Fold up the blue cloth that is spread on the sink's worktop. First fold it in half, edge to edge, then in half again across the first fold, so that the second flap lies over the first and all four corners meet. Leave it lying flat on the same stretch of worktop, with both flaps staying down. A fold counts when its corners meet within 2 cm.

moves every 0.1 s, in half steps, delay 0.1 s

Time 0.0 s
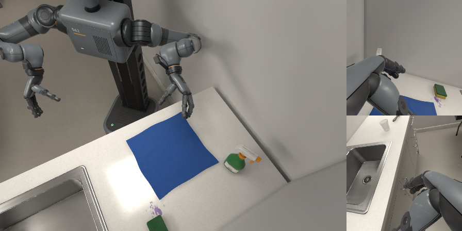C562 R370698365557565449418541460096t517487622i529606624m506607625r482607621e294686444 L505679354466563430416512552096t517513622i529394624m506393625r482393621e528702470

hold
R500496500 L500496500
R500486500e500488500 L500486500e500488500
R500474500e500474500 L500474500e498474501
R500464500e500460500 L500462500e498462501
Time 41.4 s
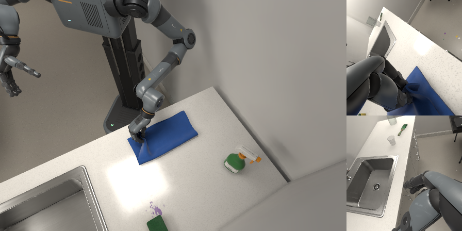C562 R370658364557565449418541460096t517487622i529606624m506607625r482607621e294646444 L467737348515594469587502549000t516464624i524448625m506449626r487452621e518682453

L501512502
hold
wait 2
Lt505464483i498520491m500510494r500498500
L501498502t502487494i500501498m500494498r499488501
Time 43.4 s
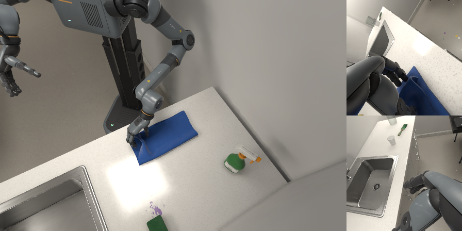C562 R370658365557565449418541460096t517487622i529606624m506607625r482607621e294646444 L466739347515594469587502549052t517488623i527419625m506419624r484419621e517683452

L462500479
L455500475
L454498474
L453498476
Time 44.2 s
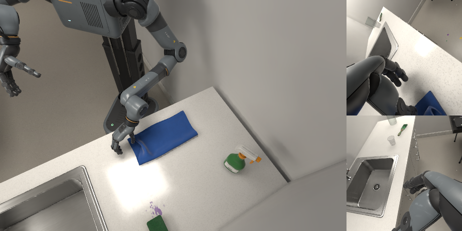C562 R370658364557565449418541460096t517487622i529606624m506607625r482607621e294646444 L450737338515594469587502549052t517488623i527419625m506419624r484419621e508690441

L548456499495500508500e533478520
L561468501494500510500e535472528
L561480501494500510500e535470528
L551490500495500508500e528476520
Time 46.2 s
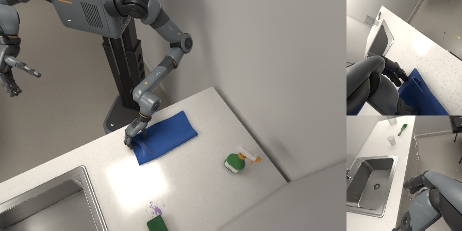C562 R370658364557565449418541460096t517487622i529606624m506607625r482607621e294646444 L464740345516594470587501549052t517488623i527419625m506419624r484419621e515685450

hold
L503500501t500497500i500503500m500503500r500503500
L504500502t500495500i500505500m500505500r500505500
L506500503t500495500m500505500
Lt500496500i500505500m500505500r500505500
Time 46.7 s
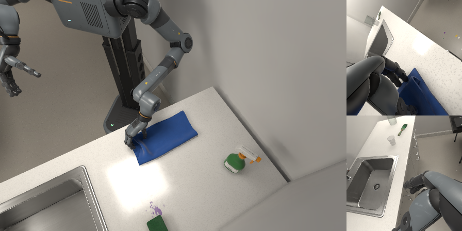C562 R370658364557565449418541460096t517487622i529606624m506607625r482607621e294646444 L464741345516594470587501549048t517486624i526421625m506422624r485421621e515685451

L504498502t500496500i500505500m500505500r500505500
L506498503t500496500i500505500m500505500r500505500
L506500503t500496500i500505500m500505500r500505500
L504500502t500496500i500505500m500505500r500505500
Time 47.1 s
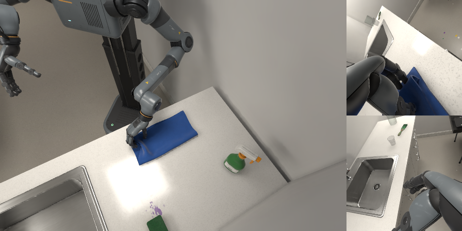C562 R370658365557565449418541460096t517487622i529606624m506607625r482607621e294646444 L466740346516594470587501549037t517481624i526427625m506428624r485427621e516684451

L504500502t500496500i500505500m500505500r500505500
L504500502t500496500i500505500m500505500r500505500
L505500504t500496500i500505500m500505500r500505500
L505500504t500496500i500505500m500505500r500505500
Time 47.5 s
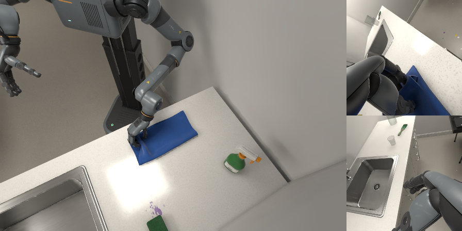C562 R370658365557565449418541460096t517487622i529606624m506607625r482607621e294646444 L467740347516594470587501549026t517476624i525433625m506434624r486433621e516684452

L504500502t500495500i500505500m500505500r500505500
L504500502t500495500i500505500m500505500r500505500
L504500502t500495500i500505500m500505500r500505500
L504500502t500495500i500505500m500505500r500505500
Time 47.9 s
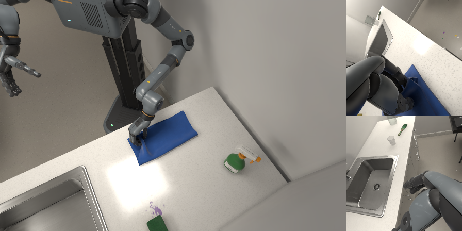C562 R370658365557565449418541460096t517487622i529606624m506607625r482607621e294646444 L468740347516594470587501549015t517471624i525439625m506440625r486439621e517683453

L504500502t500495500i499505500m500505500r500505500
L504500502t500495500i499506500m500505500r500505500
Lt500495500i499506500m500505500r500505500
L503500501t500494500i499507499m500506500r500505500
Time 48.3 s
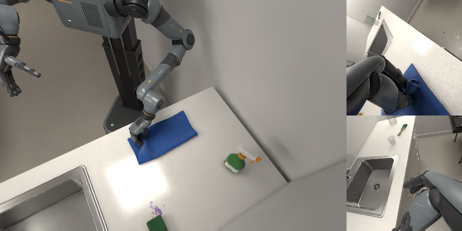C562 R370658365557565449418541460096t517487622i529606624m506607625r482607621e294646444 L468741348516594470587501549005t517466624i524444625m506446625r487445621e517683453

L505500501t500492499i499507498m500506499r500505500
Lt501489497i499508497m500503498r500504500
L503500501t503474491i499516494m500508496
L503498501t505462482i498523489m500512493
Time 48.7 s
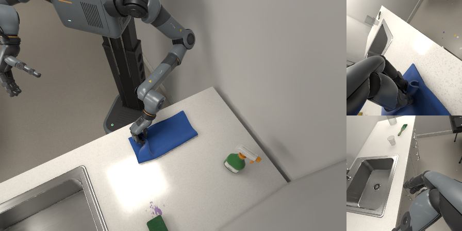C562 R370658365557565449418541460096t517487622i529606624m506607625r482607621e294646444 L469740348516594470587501549002t516466625i524447626m506449626r487451621e517682453

L501488502t506459479i498526487m500513493
L501478502498500501500m500513493
L507466500494500510500
L511458498488502523500e519476524
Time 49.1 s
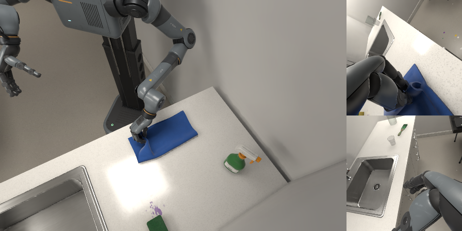C562 R370658364557565449418541460096t517487622i529606624m506607625r482607621e294646444 L469738348516594469587502549000t516465625i524448625m506449625r487452621e518681454

L515458498484500528500e521470527
L515464498484500528500e523468523
L512476497485500525500e521468516
L508486498487500522500e519472509
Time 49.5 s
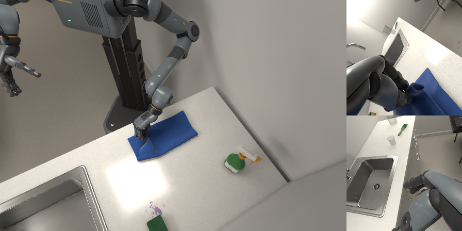C562 R370658365557565449418541460096t517487622i529606624m506607625r482607621e294646444 L472730348498592460585522548000t516464624i524448626m506448626r487452621e523675459

L504494500492500514500e512482505
hold
hold
hold
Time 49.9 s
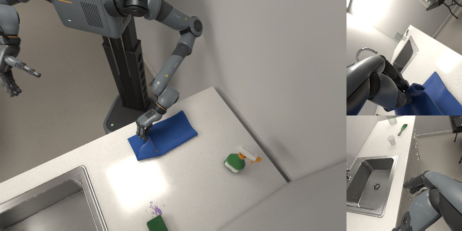C562 R370658364557565449418541460096t517487622i529606624m506607625r482607621e294646444 L472727347489588454582534546000t516464624i524448626m506448626r487452621e525671461

hold
hold
hold
hold
hold
hold
hold
L500500500
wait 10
Lt506461480i498525488
Lt504474488i499513494m500503496r499492501
Lt502501498i501490500m500485499r498480502
Lt501521500i502475500m500474500r497469501
Lt501526500i502475500m500478500r498479499
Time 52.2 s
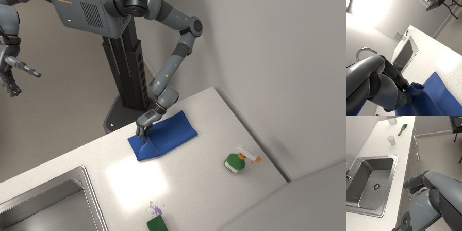C562 R370658365557565449418541460096t517487622i529606624m506607625r482607621e294646444 L472728347489588454582534546002t516463623i524445626m506444625r487444622e525672461

Lt500524500i502479498m500484499
Lt500510499i501491498r499494499
Lt500502500i500497499m500496500
hold
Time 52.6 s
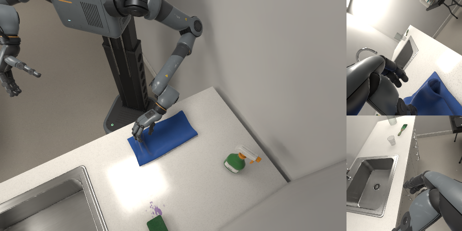C562 R370658365557565449418541460096t517487622i529606624m506607625r482607621e294646444 L472727347489588454582534546052t517488623i527419624m506420624r485423621e525671461

hold
hold
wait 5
L490500506500500493500
L477500512498498485500
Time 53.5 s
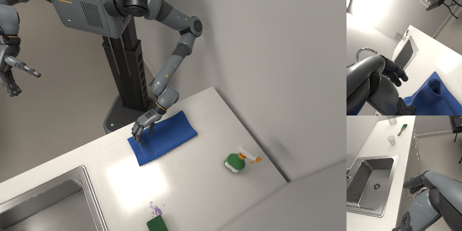C562 R370658364557565449418541460096t517487622i529606624m506607625r482607621e294646444 L472728347489588454582534546052t517488624i527419624m506419625r484419621e525671461

L462500518493494476500
L453502523487492470500
L451508524483490471500
L453516523479490473500
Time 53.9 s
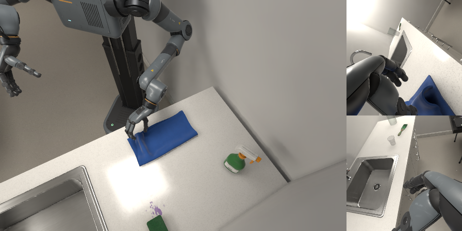C562 R370658364557565449418541460096t517487622i529606624m506607625r482607621e294646444 L465728351507586449585522548052t517488624i527419624m506419625r484419621e514681467

L459524522474490476500
L466530518471490478500e395518558
L471530515474492483500e414508546
L479530512477494488500e425502535
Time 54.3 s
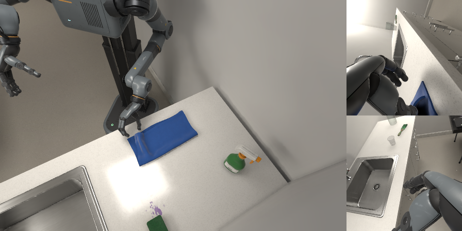C562 R370658365557565449418541460096t517487622i529606624m506607625r482607621e294646444 L456733355524572435585517551052t517488624i527419624m506419625r484419621e491689480

L489528509483496494500e440500524
L494524506488498495500
L498514501
hold
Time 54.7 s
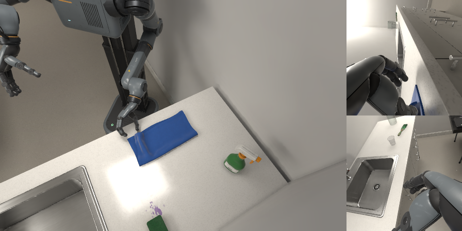C562 R370658365557565449418541460096t517487622i529606624m506607625r482607621e294646444 L454738356529563428584518551052t517488624i527419624m506419625r484419621e478689486

hold
hold
L506506490
L510510478
L510508471
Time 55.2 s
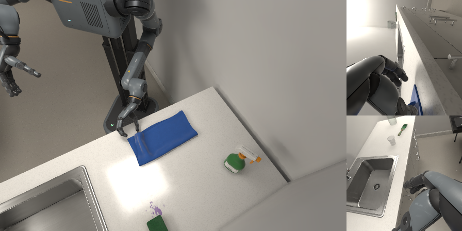C562 R370658365557565449418541460096t517487622i529606624m506607625r482607621e294646444 L454739355529563428584518551052t517488624i527419624m506419625r484419621e478690485

L509504469
L506502471
L501502474
L491500477
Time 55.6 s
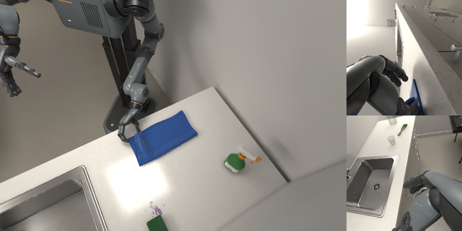C562 R370658364557565449418541460096t517487622i529606624m506607625r482607621e294646444 L456740349529563428584518551052t517488624i527419624m506419625r484419621e480693479

L482500478
L474500476
L470500476
L465500476
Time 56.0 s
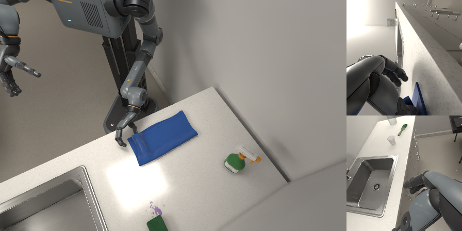C562 R370658365557565449418541460096t517487622i529606624m506607625r482607621e294646444 L453740344530563428584518551052t517488624i527419624m506419625r484419621e478695474

L463500477
L462498479
L462498479e475508478
L468494482503500501500e493508476
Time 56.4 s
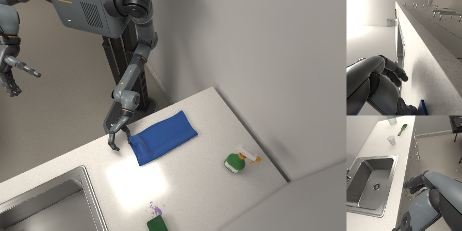C562 R370658365557565449418541460096t517487622i529606624m506607625r482607621e294646444 L445740339530563428584518551052t517488624i527419624m506419625r484419621e471698469

L480486486508502505500
L506472490515504510500
L529462494523506512500e613496456
L548460499526506513500e632482452
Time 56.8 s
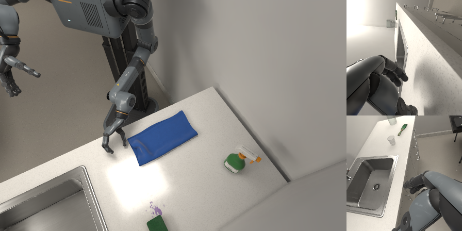C562 R370658365557565449418541460096t517487622i529606624m506607625r482607621e294646444 L441737336527568432584518551052t517488624i527419624m506419625r484419621e475699464

L559468502526506513500e623470457
L565474503526508513500e609460464
L565476503525508511500e601452466
L562480503527506510500e594446466
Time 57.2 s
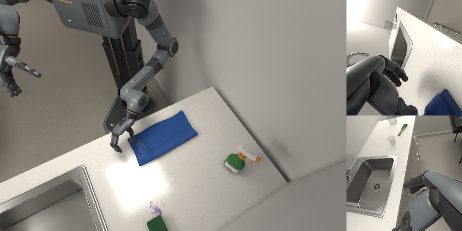C562 R370658364557565449418541460096t517487622i529606624m506607625r482607621e294646444 L453731336517582445585516550052t517488624i527419624m506419625r484419621e501694455

L559484502527506510500e580444467
L544490500522506510500
L525496499517504509500
hold
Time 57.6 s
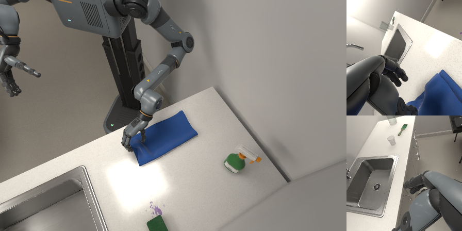C562 R370658364557565449418541460096t517487622i529606624m506607625r482607621e294646444 L465728337509591460586513549052t517488624i527419624m506419625r484419621e517683448

L501500502
hold
hold
L502500499
